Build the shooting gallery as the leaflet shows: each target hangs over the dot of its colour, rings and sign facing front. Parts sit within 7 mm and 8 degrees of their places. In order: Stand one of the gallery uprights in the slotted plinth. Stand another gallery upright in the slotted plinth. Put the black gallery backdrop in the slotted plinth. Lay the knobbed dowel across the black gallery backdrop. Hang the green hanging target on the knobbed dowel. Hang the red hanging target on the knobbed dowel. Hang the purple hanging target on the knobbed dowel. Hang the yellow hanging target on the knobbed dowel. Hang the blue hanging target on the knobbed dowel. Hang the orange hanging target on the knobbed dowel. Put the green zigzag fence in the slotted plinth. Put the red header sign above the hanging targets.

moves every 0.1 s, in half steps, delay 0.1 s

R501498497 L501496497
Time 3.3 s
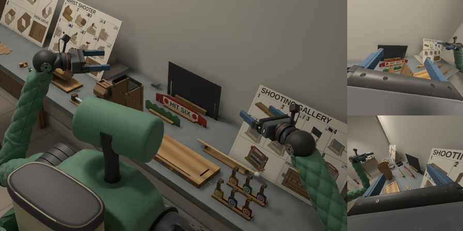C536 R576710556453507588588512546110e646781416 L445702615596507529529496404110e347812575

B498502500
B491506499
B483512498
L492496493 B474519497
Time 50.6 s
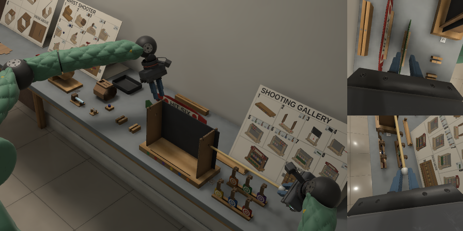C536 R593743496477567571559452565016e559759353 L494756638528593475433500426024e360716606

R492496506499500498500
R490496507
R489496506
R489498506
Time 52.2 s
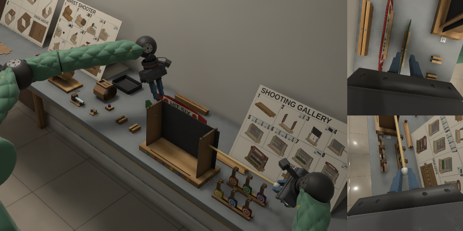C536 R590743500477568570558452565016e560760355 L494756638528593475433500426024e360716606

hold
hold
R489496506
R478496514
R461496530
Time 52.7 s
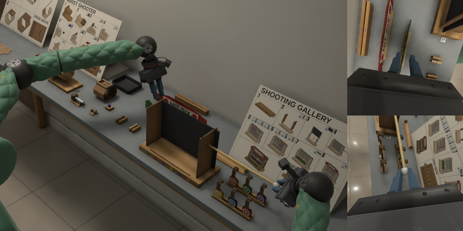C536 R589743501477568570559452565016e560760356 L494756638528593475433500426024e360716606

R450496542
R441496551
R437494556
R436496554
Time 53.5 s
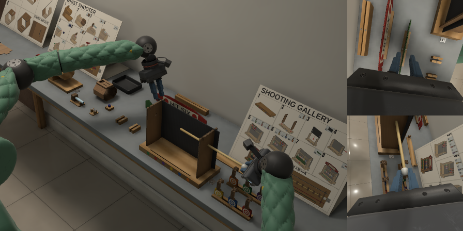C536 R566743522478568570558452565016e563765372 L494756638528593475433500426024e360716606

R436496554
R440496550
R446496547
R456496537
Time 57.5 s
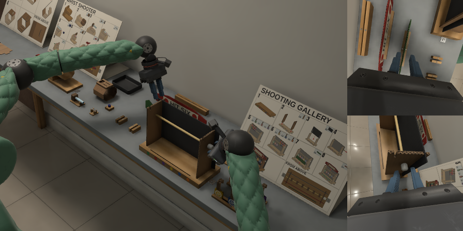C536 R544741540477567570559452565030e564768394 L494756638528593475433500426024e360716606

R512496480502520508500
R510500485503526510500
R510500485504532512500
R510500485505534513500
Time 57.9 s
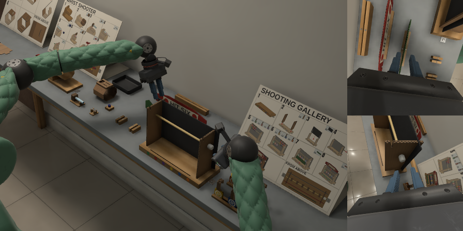C536 R548741535484565574569454556030e564768386 L494756638528593475433500426024e360716606

R511502483505536513500
R511502483504534512500
R511502483504534512500
R512504485505536513500
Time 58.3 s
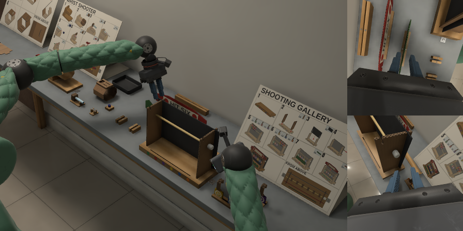C536 R551741532497562578585460535030e563768379 L494756638528593475433500426024e360716606

R511504483505536513500
R513502482502534512500
R512502480502534512500
R511502483505536513500
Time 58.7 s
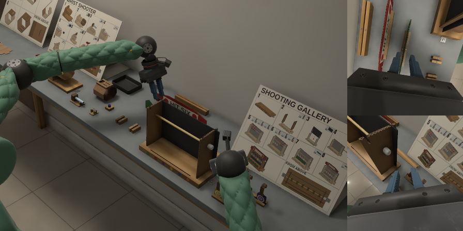C536 R554743528512560579594468510030e562769375 L494756638528593475433500426024e360716606

R511504483505536513500
R510502481504534512500
R512504480502536512500
R510504481504536512500
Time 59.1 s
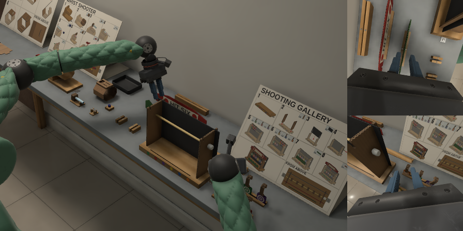C536 R557744524526560576596478484030e561770373 L494756638528593475433500426024e361716606

R510504481504534512500
R512504480505534513500
R511504478503536514500
R509504479502536512500
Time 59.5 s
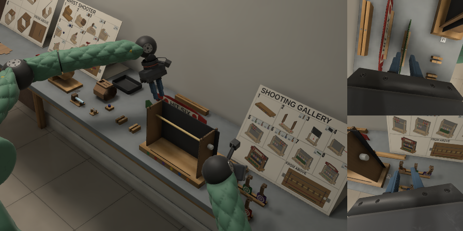C536 R560746520539561569591488460030e561772374 L494756638528593475433500426024e361716606

R510504481503532510500
R511506487503528510500
R517514498502522508500
R523526513501516506500
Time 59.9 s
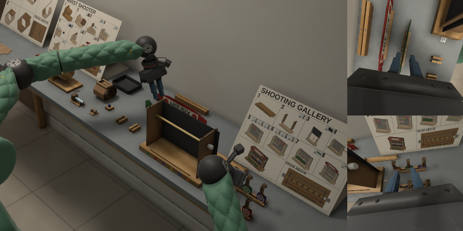C536 R563748516549563560579497439030e561774376 L494756638528593475433500426024e361716606

R524530519500510504500
R519522519
R508510511
hold
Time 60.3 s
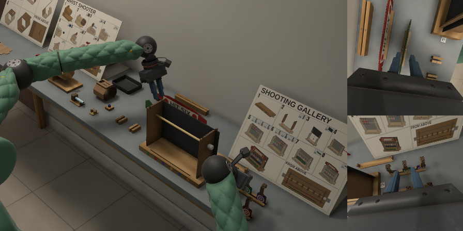C536 R568754520551565556574500433030e560777380 L494757638528593475433500426024e361716606

hold
R498496501
hold
R501500502
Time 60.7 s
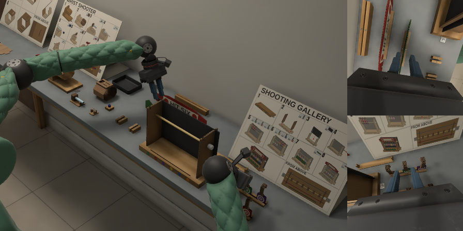C536 R568754520551565557574500433030e560777380 L494756638528593475433500426024e360716606

R503504505
R507508510
R509512513501500497500
R510514515
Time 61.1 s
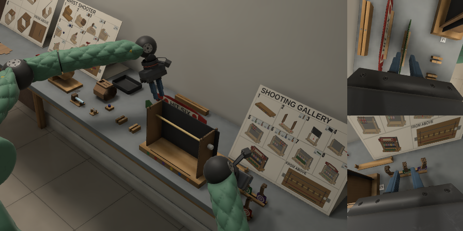C536 R570756522551565556574500433030e560778381 L494756638528593475433500426024e361716606

R513514516
R512514514
R508510511
R503506510
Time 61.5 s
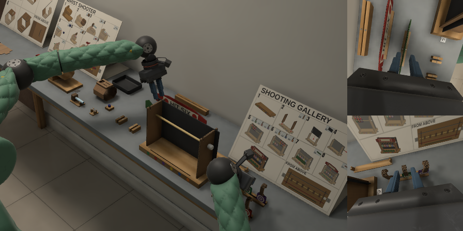C536 R573760525552564557574499433030e559780382 L494756638528593475433500426024e361716606

R500500504
hold
R499496498500502500470
hold
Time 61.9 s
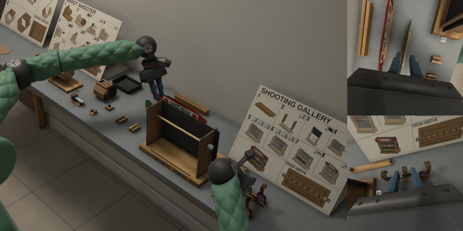C536 R574761526552564557574499433030e559781383 L494756638528593475433500426024e361716606

hold
hold
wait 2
R497486499
R497472499
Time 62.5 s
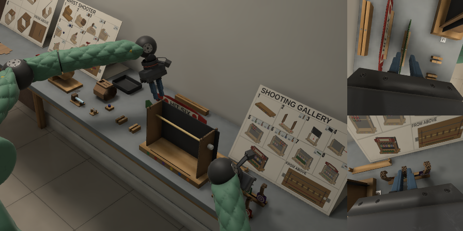C536 R574761526552564556574499432011e559781383 L494756638528593475433500426024e361716606

R496452500500498500500
R496434500
R496418500500498500500
R491408500500496500500
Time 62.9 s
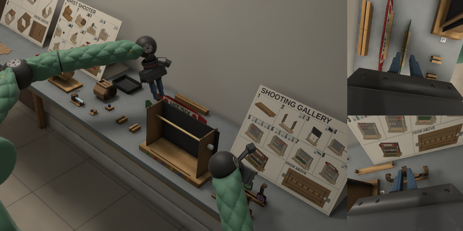C536 R574752526552564557574500433011e561778386 L494756638528593475433500426024e360716606

R472422499500496500500
R449444498500496500500
R424470497500496500500
R406486498500494500500
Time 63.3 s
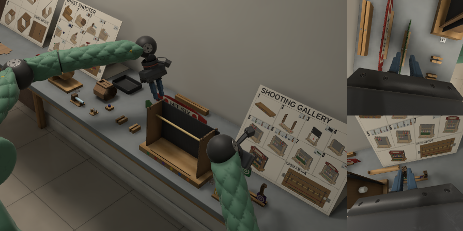C536 R568737526550564558576500435011e563772392 L494756638528593475433500426024e360716606

R394496497500494500500
R392498496500494500500
R390500497500494500500
R389498504500494500500e500492547
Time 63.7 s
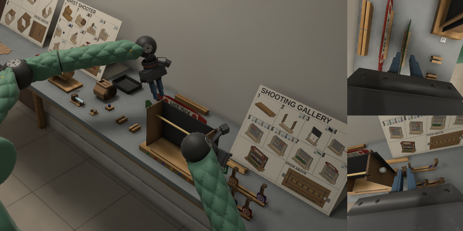C536 R547736525548564560578500438011e563773399 L494756638528593475433500426024e360716606

R392498519498494501500e507470555
R399498535e510452565
R408500553e507446578
R417498566500498500500e499446589
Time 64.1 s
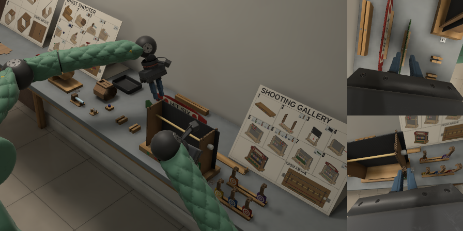C536 R525736529546564562581499441011e564767411 L494756638528593475433500426024e360716606

R421500573e496444590
R422500575501498502500e492438588
R422498575e485438592
R422498575e481434592
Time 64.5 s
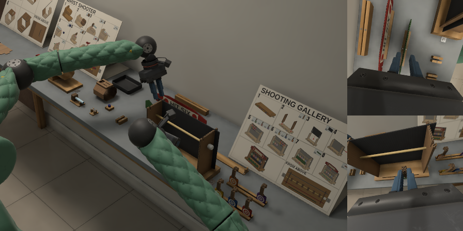C536 R508737544546564562581499441011e563753429 L494757638528593475433500426024e361716606

R422500575e476448592
R428498574e470442588
R446500574e469458578
R469498570e474484559
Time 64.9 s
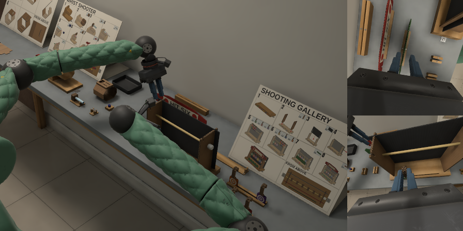C536 R492738561545564562581499441011e558739449 L494757639528593475433500426024e360716606

R497502563
R518500551
R524500533
R517498520
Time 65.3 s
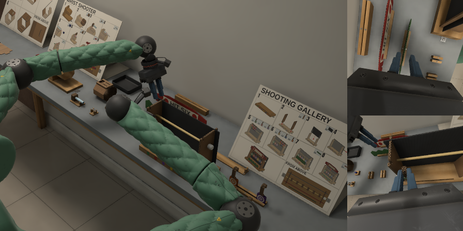C536 R490738575545565562581500441011e554736459 L494757639528593475433500426024e360716606

R508496507
R503496501
hold
hold
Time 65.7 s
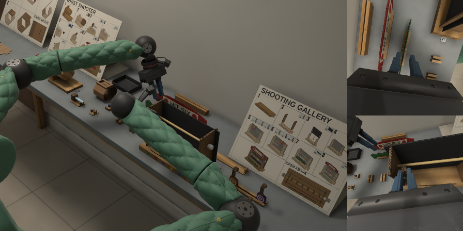C536 R493738578545564562581500442011e554736459 L494756639528593475433500426024e360716606

hold
hold
R500498496
R502498495
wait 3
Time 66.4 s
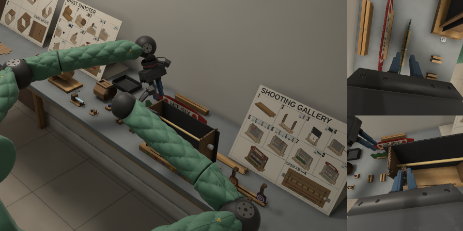C536 R493739578545564562581500442011e554736459 L494757638528593475433500426024e360716606

R504496503
R508496507
R512498514
R517500518
R513504516
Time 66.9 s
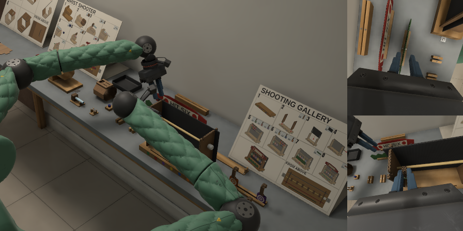C536 R494739580545564562581500442011e554736459 L494757638528593475433500426024e360716606

R506508508502500499500
R503508501
R504508498500500500510
R501504497500500500506
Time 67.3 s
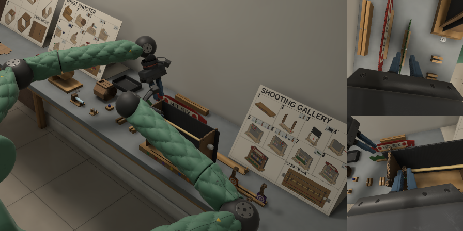C536 R496741583545564562581500442011e554737459 L494757639528593475433500426024e360716606

hold
hold
hold
hold
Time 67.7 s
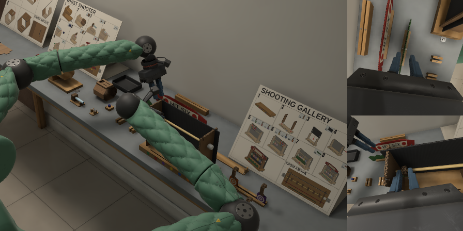C536 R496741583545564562581500442017e554738459 L494757639528593475433500426024e360716606

R500496496
R495490491
R489482483
R479466468
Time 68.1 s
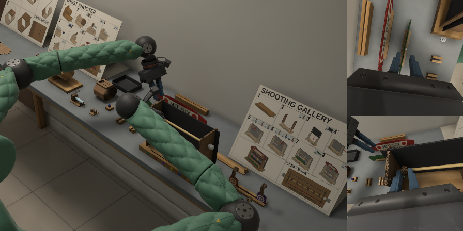C536 R496741582545564562581500441017e554738459 L494757639528593475433500426024e360716606

R472456456500500500515
R479458448
R492468443
R521486437500502500500
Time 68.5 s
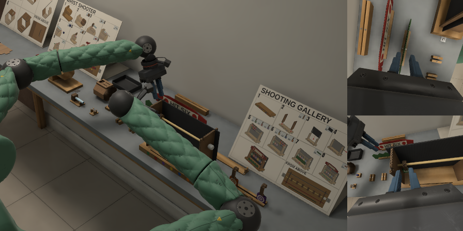C536 R491734574545564562581500442032e554734458 L494756638528593475433500426024e360716606

R548502429502504499500e531510427
R564512421e537514403
R571514415502502499500
R570514413500504500500
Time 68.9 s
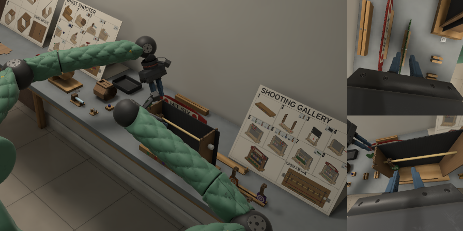C536 R500734560547563562580500440032e561735443 L494757638528593475433500426024e360716606

R570518413500504500500
R571516415502504499500
R571516413e517518373
R571514413499504498500e513510371
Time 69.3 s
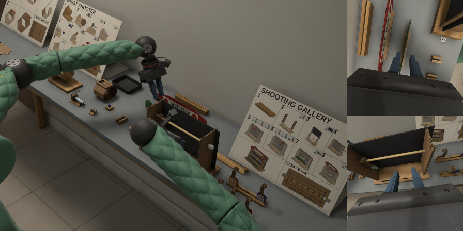C536 R515738542548562562579500438032e567739417 L494757638528593475433500426024e360716606

R570514413499504498500e505510373
R571514413502504499500e497506366
R569514416
R571514412500504500500
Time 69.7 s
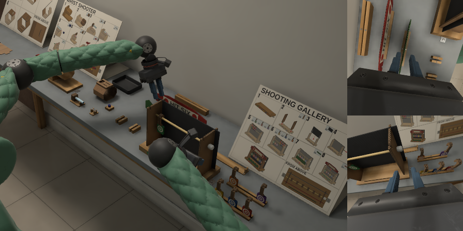C536 R530741524550561561577500436032e569739389 L494756638528593475433500426024e360716606

R570516413499504498500
R568516414501504497500
R569514416
R566516424500502500500
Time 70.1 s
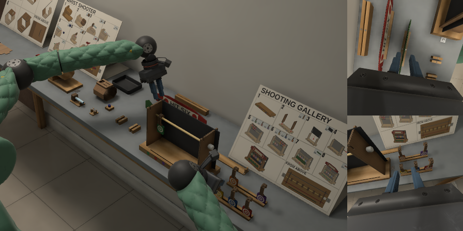C536 R546745505552561560575499434032e564739359 L494756638528593475433500426024e361716606

R565520434500504500500
R556526466
R547530495
R533526512e504504507
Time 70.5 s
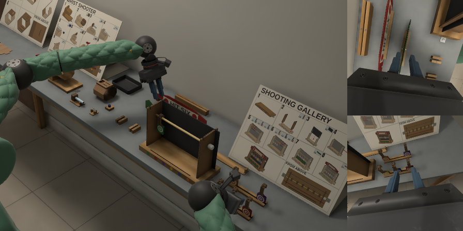C536 R560750492554560559574500433032e556737338 L494756638528593475433500426024e361716606

R518518513
R506504508
R499500503502500499500
R497496499
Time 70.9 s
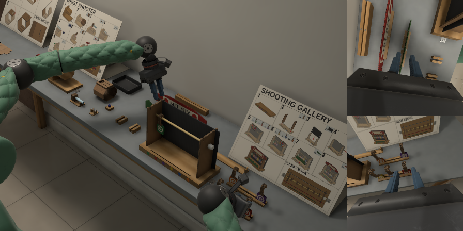C536 R565755494554561559574500433032e556737338 L494757638528593475433500426024e361716606

hold
hold
hold
R496496502
R495496503
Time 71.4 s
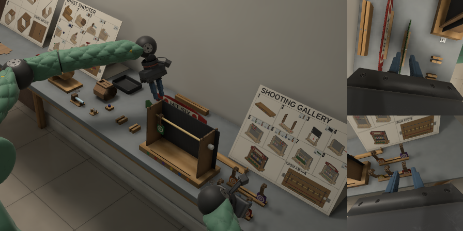C536 R565755494554560559574500433032e556737338 L494756638528593475433500426024e361716606

R495496503
hold
hold
R500500504
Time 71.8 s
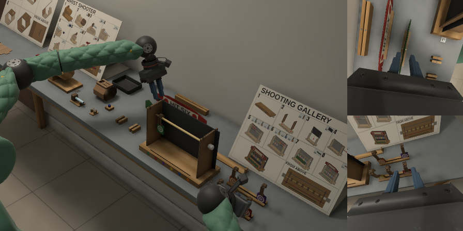C536 R565755495554560559574500433032e556737339 L494756638528593475433500426024e361716606

R505504509
R509510513
R512514514
R513514516
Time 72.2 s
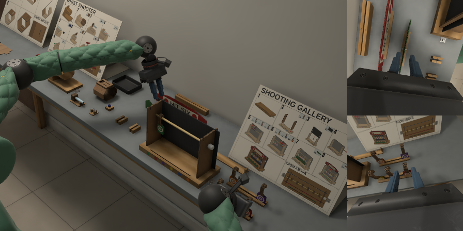C536 R566756497554560559574500433032e557738340 L494756638528593475433500426024e361716606

R512512514
R509510513
R506506511
R503502505500502500500
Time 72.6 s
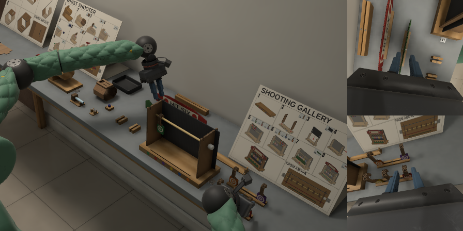C536 R569760500554560559574500433032e558740343 L494756638528593475433500426024e361716606

hold
hold
R497496499500500500468
hold
hold
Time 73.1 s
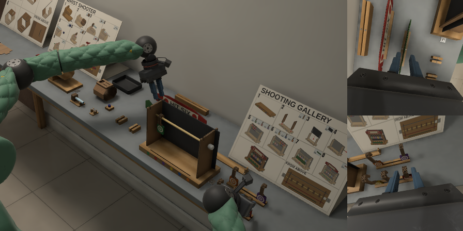C536 R570761501554560559574500432032e558740344 L494756638528593475433500426024e361716606

hold
hold
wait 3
R497486499
R497472499
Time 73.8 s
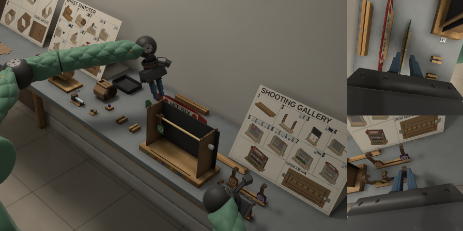C536 R570761501554560559574500432011e558740344 L494756638528593475433500426024e361716606

R497450499
R496430502
R495410503e512486527
R488408504e513480534
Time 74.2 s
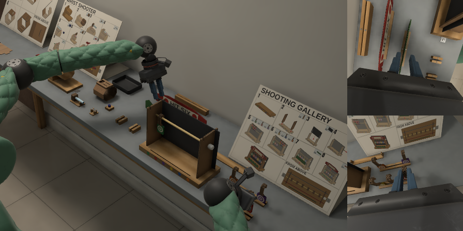C536 R570751501554560559574500432011e559739345 L494756638528593475433500426024e361716606

R469424514
R449448527
R427476541
R413490548
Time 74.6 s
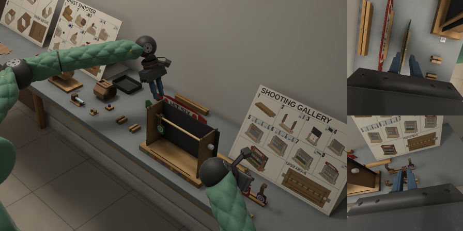C536 R564736504554560559574500432011e562736353 L494756638528593475433500426024e361716606

R404496553e527508606
R399496553e523504612
R398496556e521506620
R401500557
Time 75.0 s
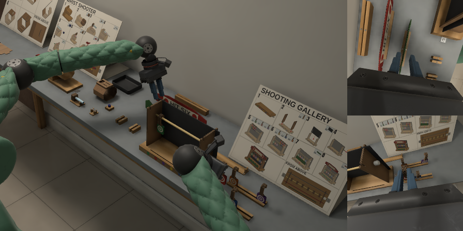C536 R545736515554560559574500432011e567737373 L494757638528593475433500426024e361716606

R406498561
R406498566
R413500571e495502636
R416500576
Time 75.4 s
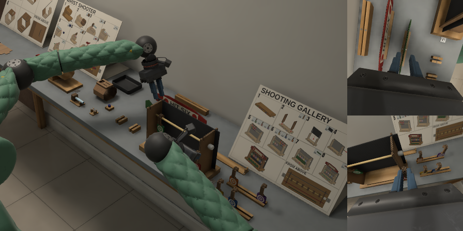C536 R525736527554560559574500432011e569738400 L494756638528593475433500426024e361716606

R421498578
R419500579500498500500
R422500580e471476617
R426502578e471454604
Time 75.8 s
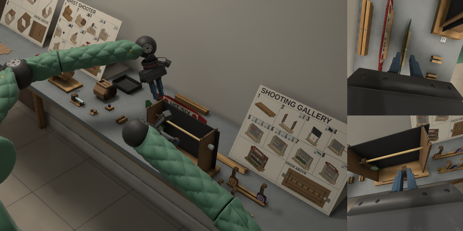C536 R508737544554560559574500433011e565737429 L494757638528593475433500426024e360716606

R439498577e470444588
R460500578e472454571
R490498571e477472551
R513502559e486500530
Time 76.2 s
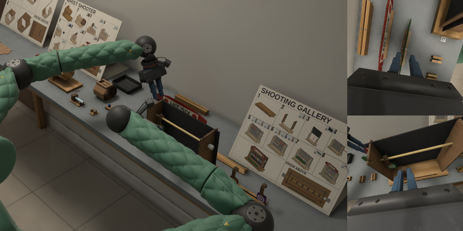C536 R495737562554560559574499433011e559725448 L494756639528593475433500426024e360716606

R522498538e492510515
R519498524e496514509
hold
R503498501
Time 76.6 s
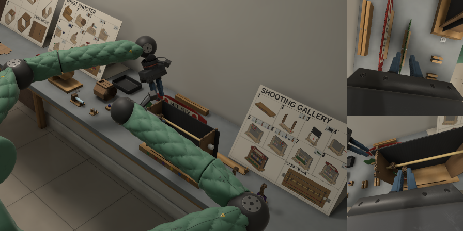C536 R498738572554561559574500433011e557724452 L494757638528593475433500426024e360716606

hold
hold
hold
hold
R502496495
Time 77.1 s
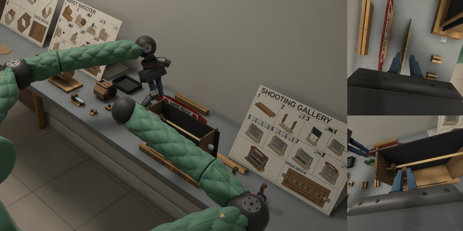C536 R499738572554560559574500433011e557725452 L494757639528593475433500426024e360716606

R503496492
hold
hold
hold
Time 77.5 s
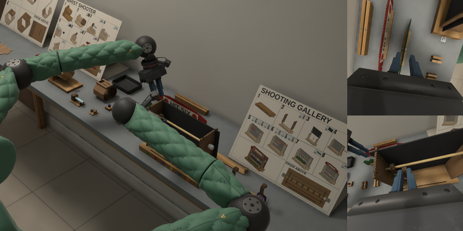C536 R499738571554560559574500433011e557725452 L494757638528593475433500426024e360716606

R505498504
R511498508
R516500514
R518500517
